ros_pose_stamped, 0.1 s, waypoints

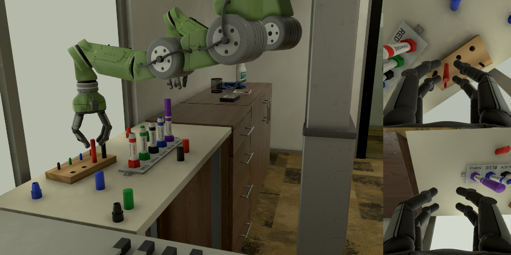R 442 -371 205, 0 0 -100, 0 100 0, 35, tips 18 -26 147, 18 26 146, -18 26 146, -18 -26 146. L 539 89 96, 0 0 -100, 71 71 0, 23, tips 19 20 147, 18 -20 147, -18 -20 146, -18 19 146. Base. Camera -81 947 398, 32 -91 -25, -94 -33 -2
right_pose: {position: {x: 0.4418, y: -0.3712, z: 0.2054}, orientation: {x: 0.000, y: -1.000, z: 0.000, w: 0.001}}
right_gripper: {position: 0.0352}
right_thumb: {thumb_x: 0.0184, thumb_y: -0.0256, thumb_z: 0.1466}
right_index: {index_x: 0.0184, index_y: 0.0256, index_z: 0.1464}
right_middle: {middle_x: -0.0184, middle_y: 0.0256, middle_z: 0.1464}
right_ring: {ring_x: -0.0184, ring_y: -0.0256, ring_z: 0.1464}
left_pose: {position: {x: 0.5394, y: 0.0886, z: 0.0960}, orientation: {x: -0.384, y: -0.923, z: 0.000, w: 0.001}}
left_gripper: {position: 0.0233}
left_thumb: {thumb_x: 0.0186, thumb_y: 0.0197, thumb_z: 0.1467}
left_index: {index_x: 0.0184, index_y: -0.0195, index_z: 0.1467}
left_middle: {middle_x: -0.0184, middle_y: -0.0199, middle_z: 0.1465}
left_ring: {ring_x: -0.0184, ring_y: 0.0194, ring_z: 0.1465}
base: {forward: 0.0000, left: 0.0000, turn_left: 0.000}

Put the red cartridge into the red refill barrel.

right_pose: {position: {x: 0.4417, y: -0.3712, z: 0.2051}, orientation: {x: 0.000, y: -1.000, z: 0.000, w: 0.000}}
right_gripper: {position: 0.0357}
right_thumb: {thumb_x: 0.0184, thumb_y: -0.0256, thumb_z: 0.1471}
right_index: {index_x: 0.0184, index_y: 0.0264, index_z: 0.1471}
right_middle: {middle_x: -0.0184, middle_y: 0.0264, middle_z: 0.1471}
right_ring: {ring_x: -0.0184, ring_y: -0.0264, ring_z: 0.1471}
left_pose: {position: {x: 0.5385, y: 0.0884, z: 0.0933}, orientation: {x: -0.384, y: -0.923, z: 0.000, w: 0.001}}
left_thumb: {thumb_x: 0.0186, thumb_y: 0.0196, thumb_z: 0.1467}
left_index: {index_x: 0.0184, index_y: -0.0194, index_z: 0.1467}
left_middle: {middle_x: -0.0184, middle_y: -0.0198, middle_z: 0.1465}
left_ring: {ring_x: -0.0184, ring_y: 0.0190, ring_z: 0.1463}
base: {forward: -0.0003, left: 0.0001, turn_left: 0.000}
